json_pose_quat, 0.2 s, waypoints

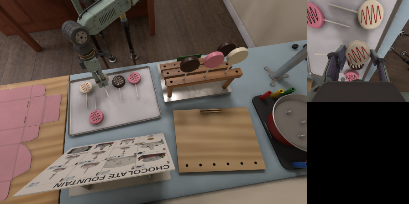R 720 23 75, 12 0 -99, -94 -31 -12, 66. Base. Camera 1156 245 694, -40 2 -92, 14 99 -4
{"arm": {"position": [0.720, 0.023, 0.075], "rotation": [0.037, -0.807, 0.588, -0.051], "gripper": 0.066}, "base": [0.000, 0.000, 0.000]}

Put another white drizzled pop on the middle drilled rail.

{"arm": {"position": [0.722, 0.053, 0.107], "rotation": [0.060, -0.878, 0.460, -0.118], "gripper": 0.063}}
